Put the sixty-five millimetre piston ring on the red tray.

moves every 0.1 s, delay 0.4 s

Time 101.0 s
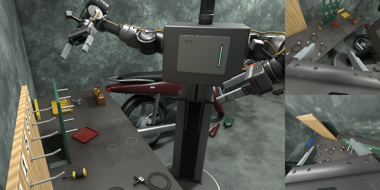C526 R436548441480555419415532542110e428525552 L561564390430562537545498589110e665542388

hold
R500498500 L500498500
R500494500e500494500 L500494500e500494500
R500487500e500487500 L500487500e500487500
R500480500e500481500 L500481500e500481500
R501475501e500477500 L501476501e500477500
R501472501e501474500 L501472501e499474500
R500475500e500475500 L500474500e500475500
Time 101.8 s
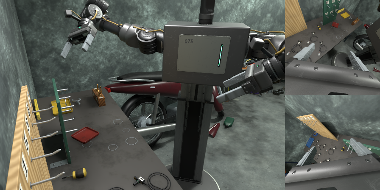C526 R436546441480555419415532542110e428522552 L561562390430562537545498589110e665539388

R500476500e500476500 L500476500e499476500
R500477500e500477500 L500477500e500477500
R500477500e500477500 L500477500e500477500
R500476500e500477500 L500476500e500476500
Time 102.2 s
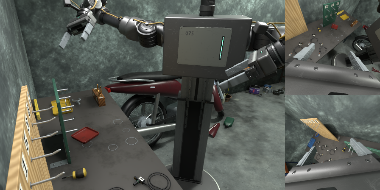C526 R436535441480555419415532542110e428513552 L562551390430562537545498589110e665530388

R500476500e500477500 L500476500e500476500
R500477500e500477500 L500477500e500477500
R500478500e500478500 L500478500e500478500
R500478500e500478500 L500478500e500478500
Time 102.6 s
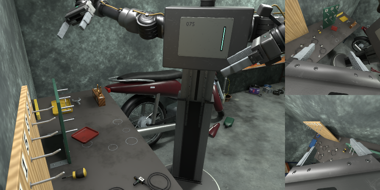C526 R436526441480555419415532542110e428503552 L561542390430562537545498589110e665520388

R500478500e500478500 L500479500e500479500
R500477500e500478500 L500478500e500478500
R501479500e500479500 L501479500e500479500
R501482500e499481500 L501481500e500481500
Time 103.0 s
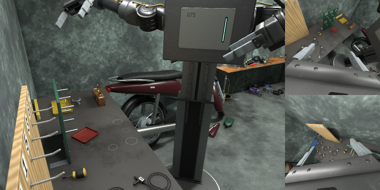C526 R436517441480555419415532542110e428494552 L561533390430562537545498589110e665511388

R500487500e499484500 L500487500e501484500
R500493500 L500494500
hold
hold
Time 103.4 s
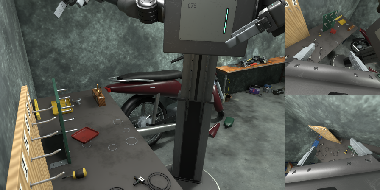C526 R436508441480555419415532542110e428485552 L562524390430562537545498589110e665502388

L500498500
hold
hold
R499504500501500499500
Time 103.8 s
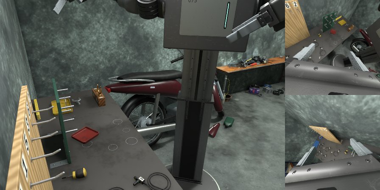C526 R436507441480555419415532542110e428483552 L561523390430562537545498589110e666500388

R499511499502500497500
R497523497504500495500
R496533496506500493500
R497545496507501491500
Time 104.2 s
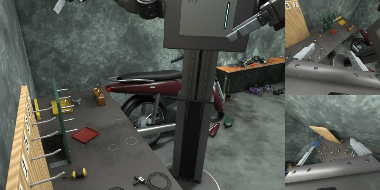C526 R436507441481555419415532542110e428483552 L561523390430562537545498589110e666500388

R499553497508502490500
R502557499508502490500 L500500500
R505558502507503491500
R508558504507504491500
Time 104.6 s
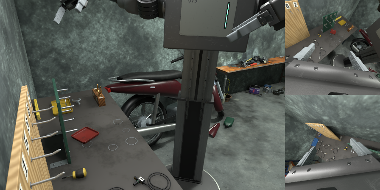C526 R435520439486563423419537545110e426487550 L561523390430562537545498589110e666500388

R511556505507504491500
R512556506506504492500
R512556507506505494500
R511556508505506496500
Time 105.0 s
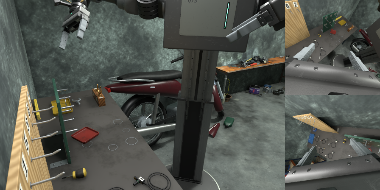C526 R436543440492572431426542552110e423490546 L561523390430562537545498589110e665500388

R509555509505507498500
R505554510504509503500
R500551511503510507500
R494543512502511511500
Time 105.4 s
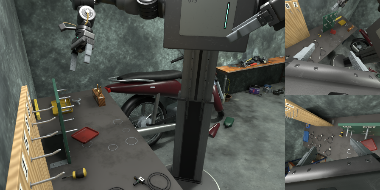C526 R441566442494578437434544561110e420495540 L561523390430562537545498589110e665500388

R488533512502512514500
R485524512502512516500
R484518512503511516500
R484514511503510516500
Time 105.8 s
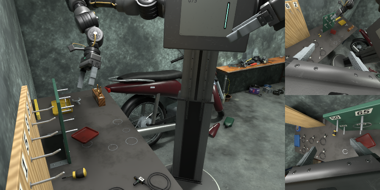C526 R441587446480579443440536571110e416503532 L561523390430562537545498589110e665500388

R484512510503510517500
R483511509503511517500
R484510509504511516500
R486508508504510515500
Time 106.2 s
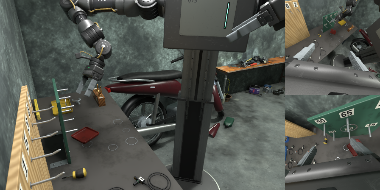C526 R435595451455574450445521581110e415513524 L561523390430562537545498589110e665500388

R489506506503508513500
R492504504501506510500
R495502502501504506500
R497501501
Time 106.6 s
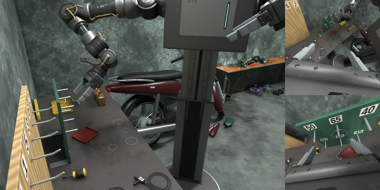C526 R428599455433564462455506589110e415523518 L561523390430562537545498589110e665500388

R499500501500501501500
hold
R501500500
hold
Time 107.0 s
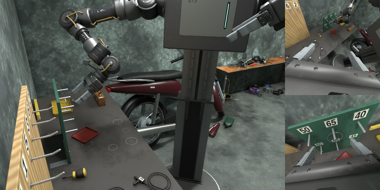C526 R426601456425558467460500592110e416528514 L561523390430562537545498589110e665500388

R498501499501500500467
R495502499
R490504498503500501500
R484507496505499501500
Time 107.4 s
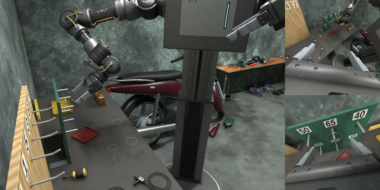C526 R426601456425557467460500592110e416528514 L561523390430562537545498589110e665500388

R480510495506499501500
R479510495506499501500
R482508496505499501500
R487506498504499501500
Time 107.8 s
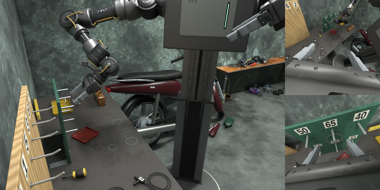C526 R422603455424558469460496592077e416528515 L561523390430562537545498589110e665500388

R492503499502500501500
R497501499
hold
hold
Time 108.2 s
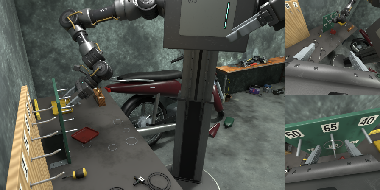C526 R415606453424559473459489590077e416528516 L561523390430562537545498589110e665500388

R500500500500500500485
hold
hold
hold
hold
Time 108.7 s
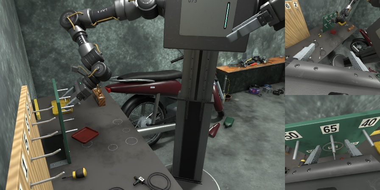C526 R414607453423559473459488591077e416528516 L561523390430562537545498589110e665500388

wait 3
R502496501
R505492502
R514492506
R522495510
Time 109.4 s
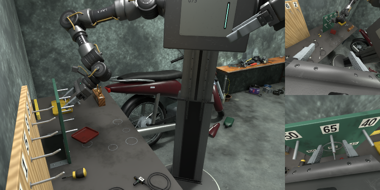C526 R414607453423559473459488591064e416528516 L561523390430562537545498589110e665500388

R528503514500500499500
R530514516500501497500
R526529518501503493500e504516491
R521542519501504490500
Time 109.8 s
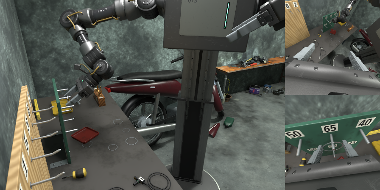C526 R419604455423559473459488591064e416528516 L561523390430562537545498589110e665500388

R515550519500504488500
R512551518500504487500
R507542514501504489500
R505534510501504491500
